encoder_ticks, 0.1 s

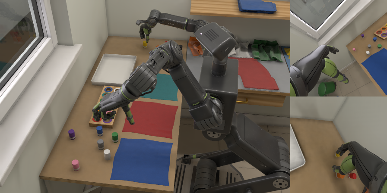R joints 103 76 -94 76 -117 75 -128, 504 -613 110, 0 1 -100, 64 -77 0, 46, tips 15 17 124, 23 77 126, 6 77 125, -10 41 66, -21 39 60. L joints 146 -5 86 83 -109 -98 -79, 349 473 394, 0 0 -100, -100 0 0, 96, tips 15 12 123, 23 -106 124, 6 -106 125, -10 -40 66, -22 -39 60. Torso joints 224. Base. Camera 52 1250 1141, 19 -76 -62, -97 -23 -1
3219,2909,974,2908,714,2899,592,46,15,17,124,23,77,126,6,77,125,-10,41,66,-21,39,60,3714,1987,3026,2989,812,933,1145,96,15,12,123,23,-106,124,6,-106,125,-10,-40,66,-22,-39,60,224,0,0,2048

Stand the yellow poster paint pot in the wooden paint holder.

3201,2888,977,2817,716,2864,559,46,15,16,124,23,78,125,6,77,125,-10,41,66,-21,39,60,3713,1988,3026,2988,812,933,1146,96,15,12,123,23,-106,124,6,-106,125,-10,-40,66,-21,-39,60,224,0,0,2048
